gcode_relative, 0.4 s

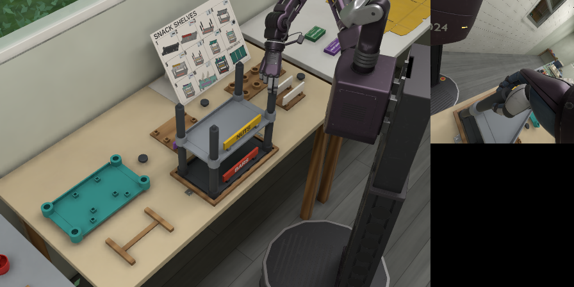R 307 -40 293, 0 0 -100, -14 99 0, 21, tips 13 21 104, 20 55 105, 5 56 105, -8 36 47, -19 35 43. Base. Camera 29 1295 1405, 23 -66 -71, -94 -34 1

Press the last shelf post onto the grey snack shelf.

G91 G1 X0.2 Y-0.4 Z-12.7 A0.0 B0.0 C0.0 S5.7
M100 (thumb) 1.1 13.1 -6.9
M100 (index) -0.9 -7.9 -3.1
M100 (middle) 0.1 -6.6 -3.2
